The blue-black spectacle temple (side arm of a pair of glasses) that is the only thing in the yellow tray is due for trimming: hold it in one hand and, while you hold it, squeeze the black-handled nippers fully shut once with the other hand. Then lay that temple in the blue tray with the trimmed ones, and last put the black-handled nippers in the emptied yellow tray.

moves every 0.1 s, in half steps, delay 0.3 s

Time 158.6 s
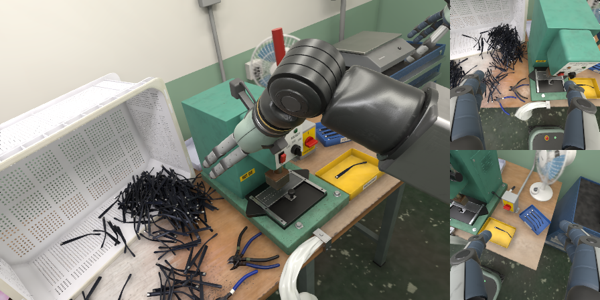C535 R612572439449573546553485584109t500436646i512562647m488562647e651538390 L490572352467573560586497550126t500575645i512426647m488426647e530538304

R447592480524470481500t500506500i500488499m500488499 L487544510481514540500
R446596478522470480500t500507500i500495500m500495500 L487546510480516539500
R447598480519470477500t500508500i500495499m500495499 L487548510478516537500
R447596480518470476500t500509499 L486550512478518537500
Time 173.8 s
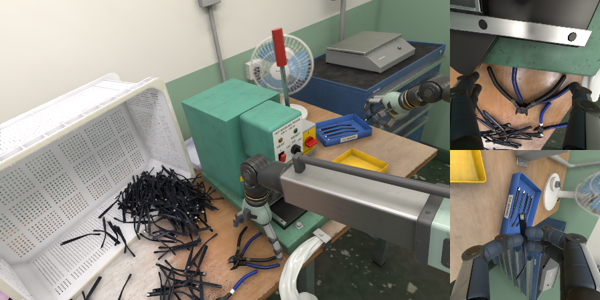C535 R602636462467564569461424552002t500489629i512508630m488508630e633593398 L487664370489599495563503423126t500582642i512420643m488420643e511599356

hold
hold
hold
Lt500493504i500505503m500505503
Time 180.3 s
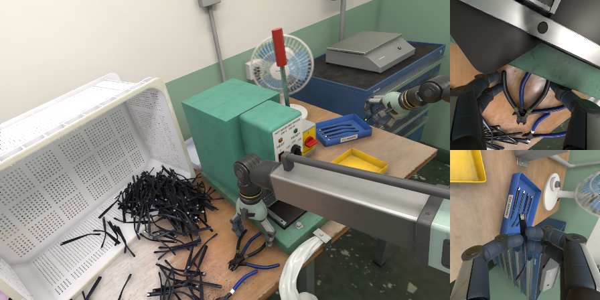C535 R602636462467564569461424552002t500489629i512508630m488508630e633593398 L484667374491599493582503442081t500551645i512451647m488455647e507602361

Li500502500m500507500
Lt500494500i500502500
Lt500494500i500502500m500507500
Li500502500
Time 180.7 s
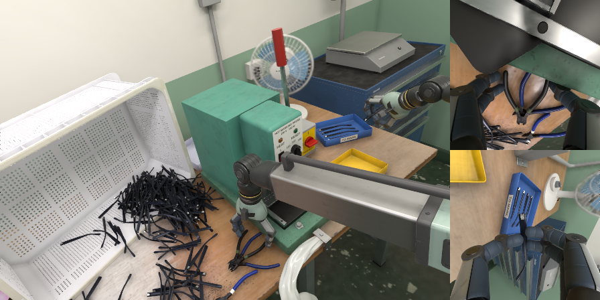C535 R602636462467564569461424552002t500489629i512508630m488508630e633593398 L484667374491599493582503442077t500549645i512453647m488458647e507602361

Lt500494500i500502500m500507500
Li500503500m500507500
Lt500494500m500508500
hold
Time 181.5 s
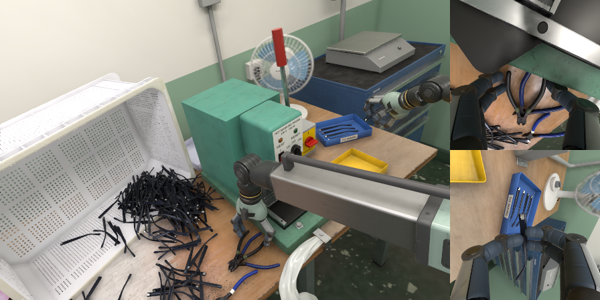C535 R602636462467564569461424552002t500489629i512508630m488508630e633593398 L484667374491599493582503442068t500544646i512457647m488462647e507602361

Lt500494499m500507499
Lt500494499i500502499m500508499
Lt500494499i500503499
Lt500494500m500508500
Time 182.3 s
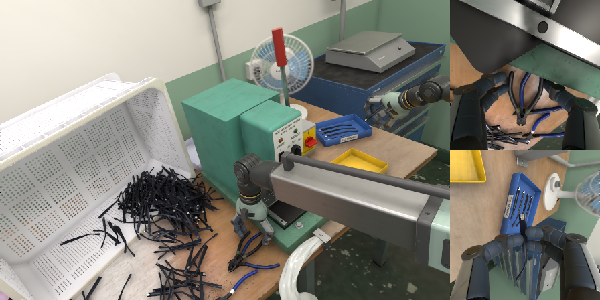C535 R602636462467564569461424552002t500489629i512508630m488508630e633593398 L484667374491599493582503442058t500539645i512462646m488465647e507602361

Li500502500m500508499
hold
hold
Lt500495500i500502500m500508499
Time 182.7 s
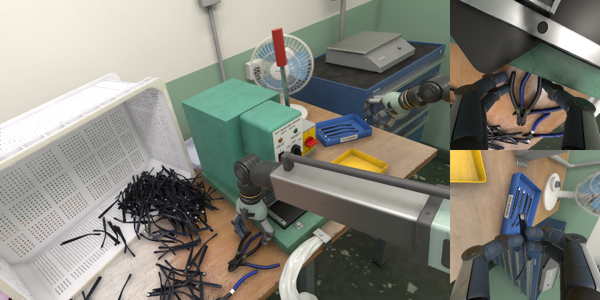C535 R602636462467564569461424552002t500489629i512508630m488508630e633593398 L484667374491599493582503442054t500537645i512464646m488468647e507602361

hold
hold
Lt500494499i500502500m500508499
hold
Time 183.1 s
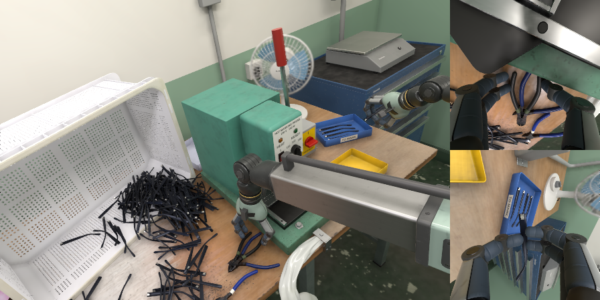C535 R602636462467564569461424552002t500489629i512508630m488508630e633593398 L484667374491599493582503442051t500535645i512466646m488469647e507602361

hold
Lt500497501i500499501m500505500
Lt500506503i500489503m500493503
Lt500525504i500479503m500479503
Lt500536500i500466500m500464500
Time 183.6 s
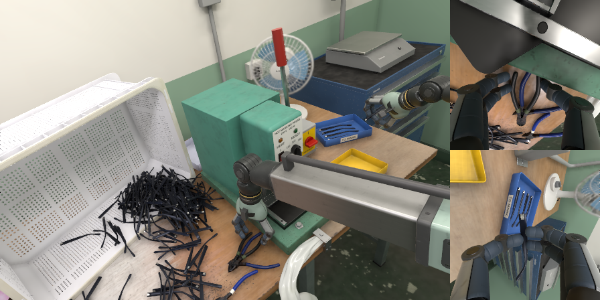C535 R602636462467564569461424552002t500489629i512508630m488508630e633593398 L484667374491599493582503442048t500534645i512468646m488470647e507602361

Lt500530498i500468497m500466496
Lt500516497i500479497m500477496
Lt500507498i500491498
Lt500505499m500496499
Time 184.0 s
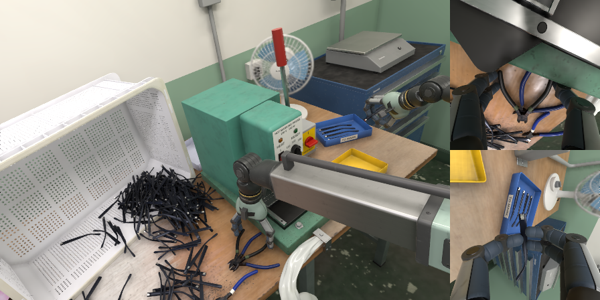C535 R602636462467564569461424552002t500489629i512508630m488508630e633593398 L484667374491599493582503442105t500563648i512440649m488442650e507601361

hold
Lt500504499
R497504509497500497500 Lt500503498
R490512519491498497500 Li500502501
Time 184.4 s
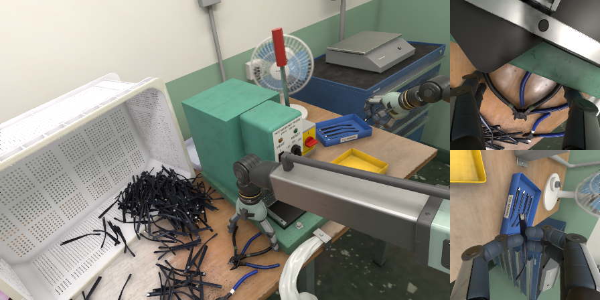C535 R602636462467564569461424552002t500489629i512508630m488508630e633593398 L484667374491599493582503442126t500574646i512424646m488426647e507602361

R478522540486494500500
R466532559482490502500 Li500503501
R452538579482486510500 L504496501
R441540593486484517500 L504492501t500501499i500504501
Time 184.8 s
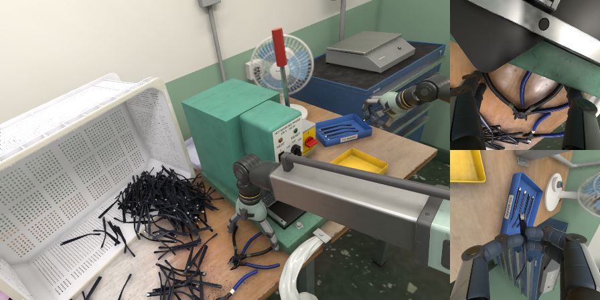C535 R601637464467567567460426554002t500489629i512508630m488508630e632593400 L484667374491599493581503442126t500576645i512424646m488426647e507602361

R437536597493484527500 L504484501i500504502
R438532596502484532500 L504478501t500501500i500504502
R452532579503488531500 L503470503
R464534560503490523500 L501468501t500497501i500505500m500505500
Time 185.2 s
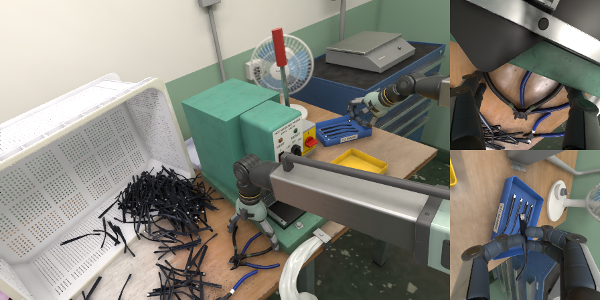C535 R591645478457570557460429558002t500489629i512508630m488508630e628597418 L484667374491599493581503442126t500575645i512425646m488426647e507602361

R478536534499494513500 L499466499500492500500t500488500i500511499m500512500
R489540517496496504500 L491468495503486500500t500488500m500512500
R497540506494498500500 L483472489504476499500t500490500i500509499m500511500
R499540501494498497500 L477476483504470499500t500493500i500510500m500511500
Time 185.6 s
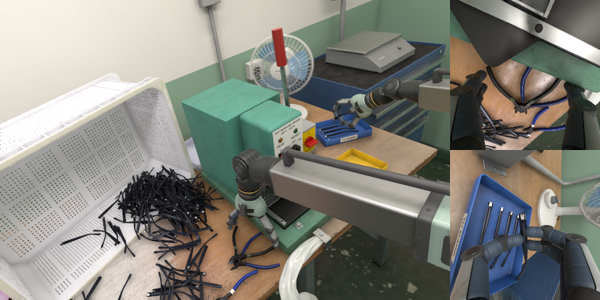C535 R582651491442562554468423555002t500489629i512508630m488508630e626606435 L484662374491599493581503442126t500573646i512431648m488429647e507598361

R500536500493498496500 L473478482507464498500t500494500i500511500m500511500
R500530500 L471478481507460498500t500494500i500512500m500511500
R501522499494500497500 L471478481507460498500t500493499i500511498m500511498
R501516499 L470480479506460497500t500492499i500512493m500511493
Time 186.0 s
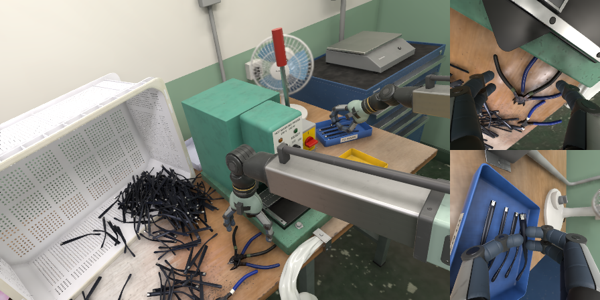C535 R581658493441563551467424557002t500489629i512508630m488508630e626613439 L481658372493600494589504455099t500560646i512444647m488444647e504594359

L470480479506460497500t500492500i500512488m500512488
R500502500 L470480479506460497500t500491498i500505493m500505493
L473480482506462497500t500491495i500504493m500504493
L476482485506466497500t500491492i500503495m500503495
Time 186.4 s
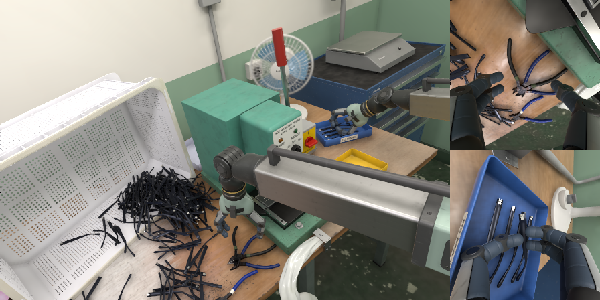C535 R581662493442566548466427559002t500489629i512508630m488508630e625616440 L476654369495600497597504478075t500551645i512460643m488459643e499591355

L481486488503474497500t500492491
L487490490503482497500
Lt500497494
Lt500498496
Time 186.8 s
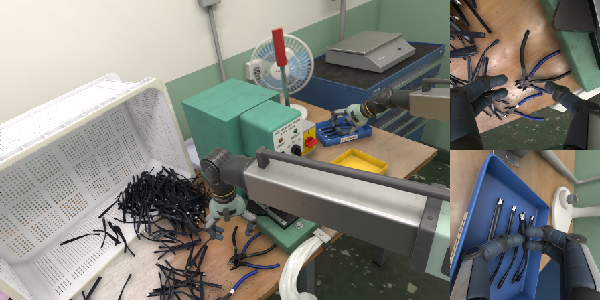C535 R581663493442566548466427559002t500489629i512508630m488508630e625616440 L471651366497600499600503501056t500540639i512467633m488466633e493588351

Lt500499501i500502499m500502499
L500498500t500501503i500499500m500500499
Lt500499500i500499500
Rt500504498i500497499 Lt500495495i500504499m500504499
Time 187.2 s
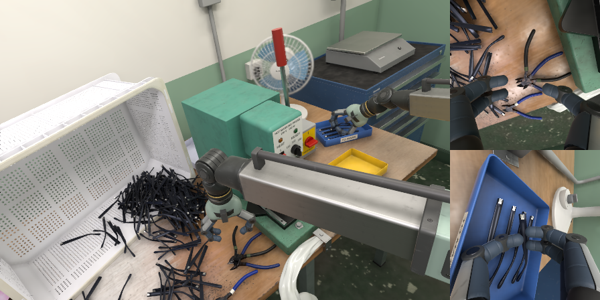C535 R581663493442566548466427559002t500489629i512509630m488508630e625616440 L470651365499600500600501507051t500535632i512467632m488467632e491588350

Rt500501499i500499500m500499499 L500500500t500488495i500512499m500512499
Rt500499500i500501500m500501500 L500504503t500489497
Rt500497500i500503500m500503500 L500510506501498501500t500492499i500506499m500505499
Rt500495500i500506500m500506500 L500516508t500495500i500505500m500505500
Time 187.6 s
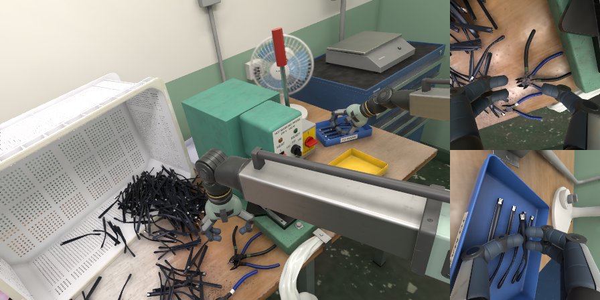C535 R581663493442566548466427559002t500489629i512508630m488508630e625616440 L470651365499600500600501506046t500532631i512469631m488469631e491588350

Rt500494500i500507500m500508500 L500520511501496501500t500498500
Ri500506500 L500524514501496504500i500503500
R500496500 L500526517501496504500t500502500m500501500
R501492499 L502528516503496503500t500498499i500504499m500503499
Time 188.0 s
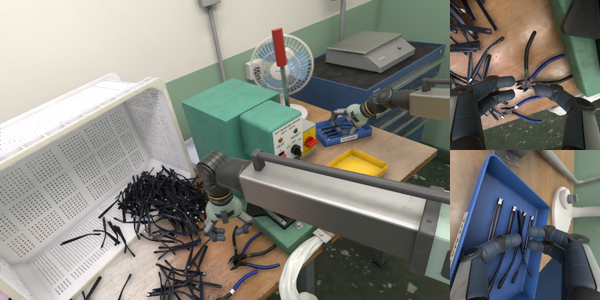C535 R581663493442566548466427559010t500485629i512512630m488512630e625616440 L470653366498600500600502507026t500522630i512479631m488479630e491589351

R501484499 L499528516t500500499i500501500m500501500
R501476499 L500526514501496501500t500496499i500503499m500503499
R500462500504500501500 L499526513501496501500t500499500i500499500m500499500
R501450499506500503500 L500526511
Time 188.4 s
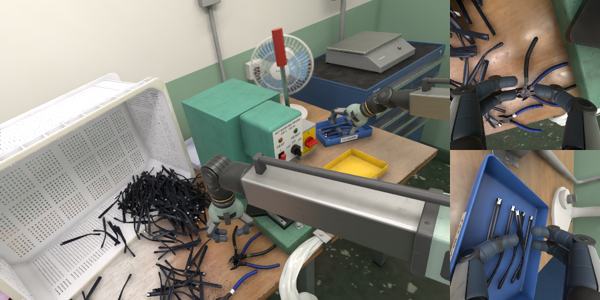C535 R581662493442566548466427559018t500482629i512517630m488517630e625616440 L470658369496600501599504510023t500521629i512482630m488481630e491593353

R503438497507502498500 L500526506501498501500t500501501
R507434496506504494500 L501524504i500499500
R513440493501504484500 L501522501
R521446490498506476500t500496500i500505500m500505500 L500522500
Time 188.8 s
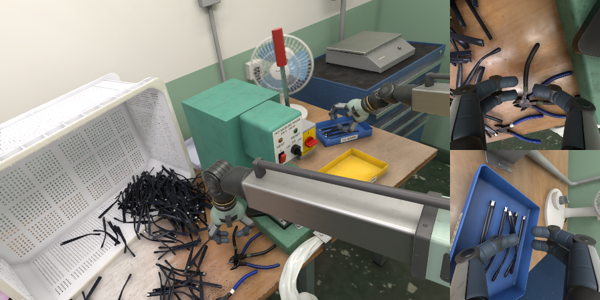C535 R581655493442564550467425558018t500482629i512517630m488517630e625611440 L470663372496600502599504512021t500520629i512482630m488481630e491598355

R534450485498510468500t500487500i500514500m500514500 L500522500
R543448481499512463500i500513500 L500520500
R556440473506512467500m500509500 L500514500
R564436468514512474500 L500508500
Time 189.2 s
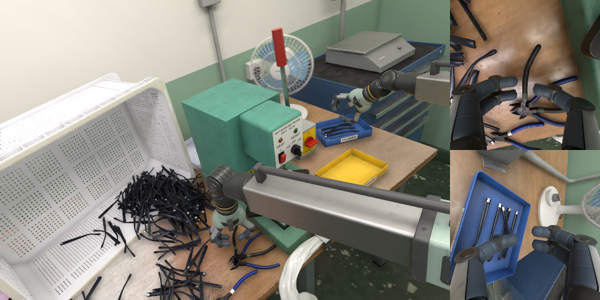C535 R584645491450569552461429558022t500480629i512519631m488519630e624601437 L470667372495600502599504512022t500520630i512481630m488481630e492602355

R550452474515508484500
R528474485 L501500499
hold
hold
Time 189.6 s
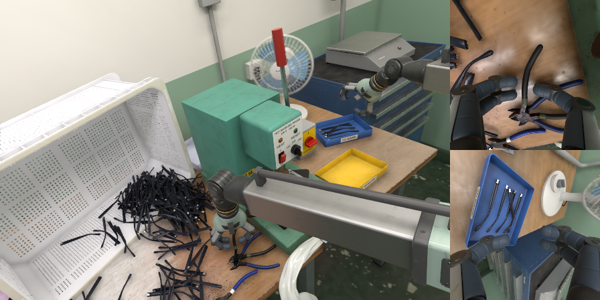C535 R594635487468574559453434558044t500469629i512530631m488530631e623589430 L470670372495600502599504512022t500520630i512481630m488481630e491604355

R500498500
R501496499t500498502i500503503m500503503 Lt500495500i500505500m500504500
R518478487508502500500t500494509i500512515m500513515
R538460475520504500500t500489514m500512514 Lt500495500i500505500m500505500
R542456471523504500500t500490512 Lt500496500i500505500m500505500
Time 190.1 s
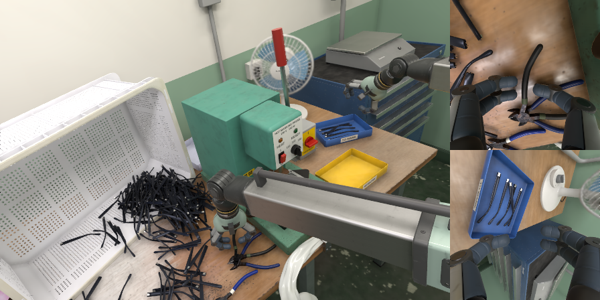C535 R596634486470573561452433557045t500469629i512531631m488531631e625587426 L470670372495600502599504512022t500520630i512481630m488481630e491605355

R532464475518504501500 Li500505500m500505500
R518478487511502503500t500496503 Lt500497500i500505500m500505500
Rt500499500 Lt500497500i500505500m500505500
Lt500496500i500501500m500505500
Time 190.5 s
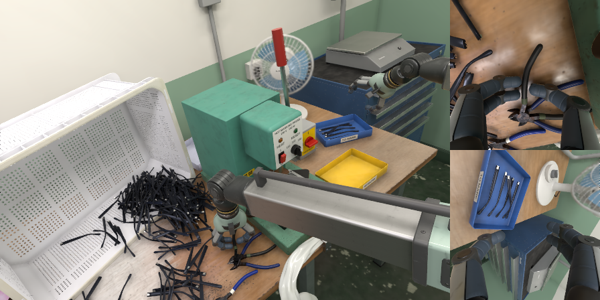C535 R602628482471567568453428550069t500457643i512543645m488543645e629586419 L470670372495600502599504512010t500514630i512488630m488487630e492605355

Lt500496497i500504498m500503498
Lt500490492i500509494m500508494
Lt500485487i500514491m500513491
L500496500t500486489i500512492m500512492
L500494500t500485490i500514492m500513493
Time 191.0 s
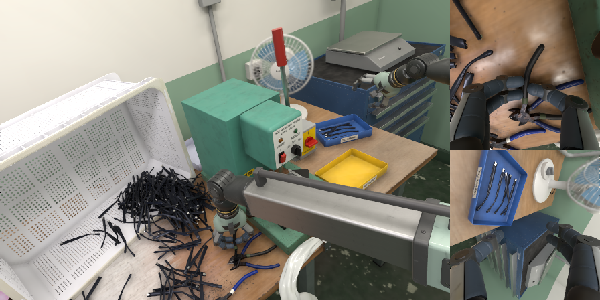C535 R604626482471564571454425548070t500456644i512543645m488543645e631585415 L470670372495600502599504512004t500512630i512491631m488490631e491605355

L500488500
L500484500
L500480500
L501474499
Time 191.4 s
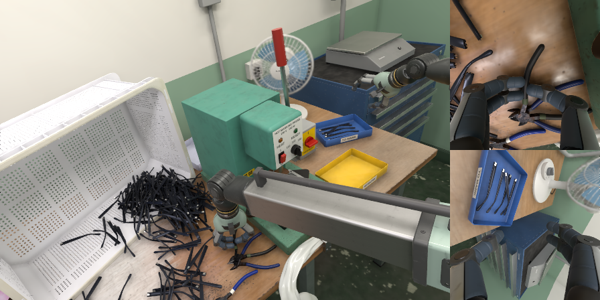C535 R603626482471564571454425548070t500456644i512543645m488543645e631585415 L470670372495600502599504512002t500510628i512492630m488492629e492605355

L501468499
L501460499
L500454500
L500448500
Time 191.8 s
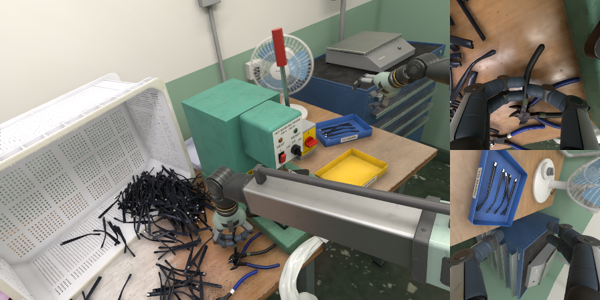C535 R603626482471564571454425548070t500456644i512543645m488543645e631585415 L470667372495600502599505512002t500511629i512492630m488492630e492602355

L500448500
L501452499
L500462500
L500474500
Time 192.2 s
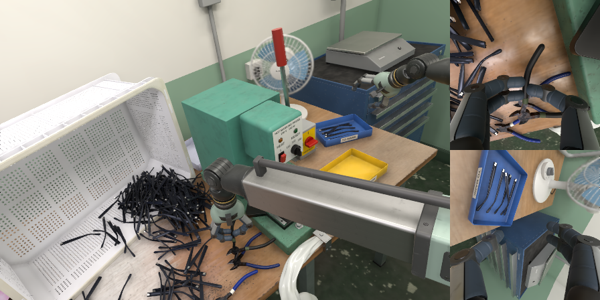C535 R603626482471564571454425548070t500456644i512543645m488543645e631585415 L469660372495600503599505512002t500511629i512492630m488492630e492596355

hold
L500492500
hold
hold
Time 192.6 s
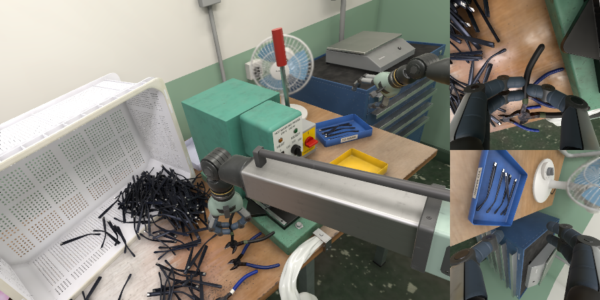C535 R603626482471564571454425548070t500456644i512543645m488543645e631585415 L470654372495600502599505512002t500511629i512492630m488492630e492590355

hold
L510494490503498497500
L521492478507494496500
L539486460511488491500
L558482442515482487500
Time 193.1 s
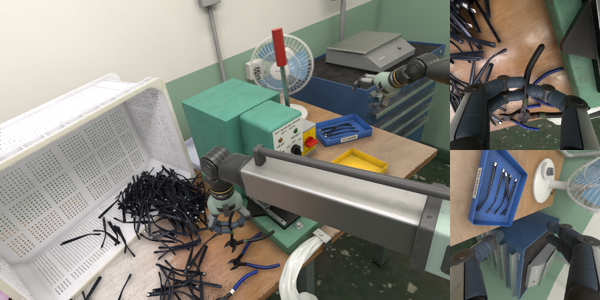C535 R603626482471564571454425548070t500456644i512543645m488543645e631585415 L470653372495600502599504512002t500511629i512492630m488492630e492590355

L575478425521478481500
L587476415524474476500
L595476413525472474500
L599476423524470476500
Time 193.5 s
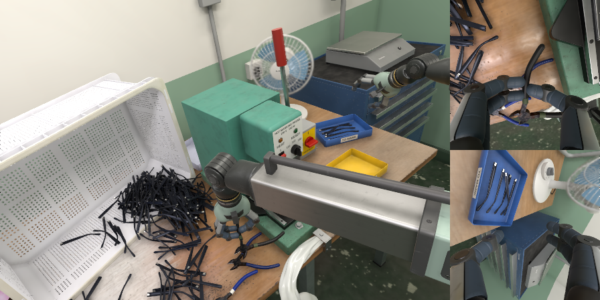C535 R603626482471564571454425548070t500456644i512543645m488543645e631585415 L477651365500600510598498520002t500511629i512492630m488492630e496588346

L605478448524468478500
L608480477524468481500
L612482511524466487500
L617484537524464490500
